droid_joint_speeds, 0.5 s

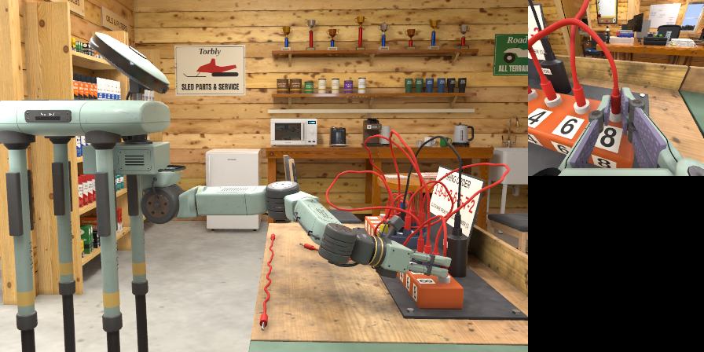R joints 7 94 98 71 -22 -90 84, 919 -365 99, 94 23 -26, 24 -97 0, 15. Torso joints 556. Base. Camera 563 -1467 432, -3 99 -12, 100 3 0

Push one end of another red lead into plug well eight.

[0.01, -0.01, 0.00, -0.01, 0.00, 0.01, 0.00, 0.75, 0.001, 0.000, 0.000, 0.000]
